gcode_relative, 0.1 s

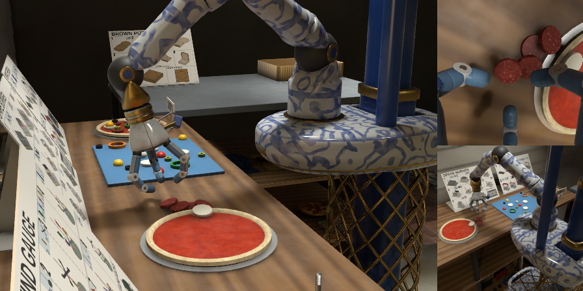R 510 177 52, -26 13 -96, 7 99 12, 50, tips 0 -33 134, 29 16 134, -29 16 134. Base. Camera 743 1281 459, -30 -91 -27, -95 31 -1

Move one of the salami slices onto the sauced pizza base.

G91 G1 X-2.1 Y0.8 Z-10.5
